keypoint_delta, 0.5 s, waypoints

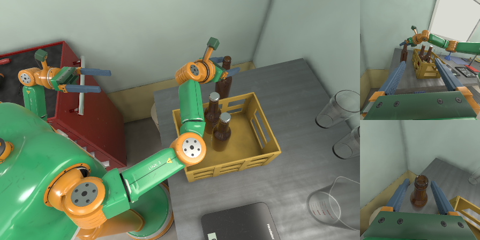R 116 538 476, 60 54 59, 70 1 -72, 60. L -290 463 381, 99 7 -9, -6 -33 -94, 80. Camera 1623, -9 89 45, 100 10 0

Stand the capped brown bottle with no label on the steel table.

R481423461485514497487518499 L501500501
